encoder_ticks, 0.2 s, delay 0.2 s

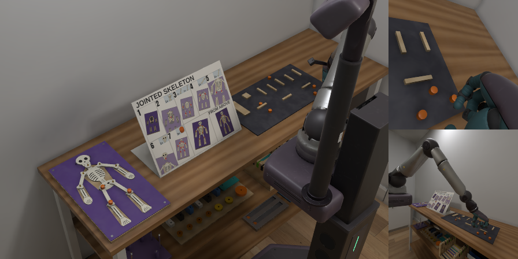R joints 68 58 12 84 3 4 -19, 406 -520 63, 1 1 -100, 66 -75 -1, 12, tips 17 28 106, 18 66 108, 6 44 75, -10 41 65, -22 39 59. Torso joints 738. Base. Camera -560 1057 1364, 57 -49 -66, -65 -76 0
2821,2707,2182,3000,2080,2089,1837,12,17,28,106,18,66,108,6,44,75,-10,41,65,-22,39,59,738,0,0,2048

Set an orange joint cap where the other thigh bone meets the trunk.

2795,2800,2142,2831,2093,2150,1858,12,17,27,106,18,67,108,6,44,75,-10,41,66,-21,39,59,738,0,0,2048
